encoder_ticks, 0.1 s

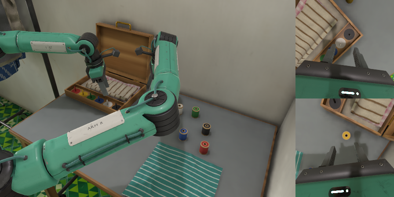R joints 111 51 -107 69 -62 96 -96, 663 -408 116, -11 25 -96, 91 41 0, 51. L joints 108 -10 -96 65 -72 77 8, 586 -232 113, 9 -19 -98, -91 -41 0, 49. Torso joints 457. Base. Camera -105 -674 676, 75 27 -61, 34 -94 0
3309,2623,834,2833,1343,3140,956,51,3278,1934,956,2787,1230,2926,2142,49,457,0,0,2048

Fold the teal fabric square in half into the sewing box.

3309,2625,834,2834,1343,3140,955,51,3278,1932,956,2785,1230,2927,2142,49,457,0,0,2024
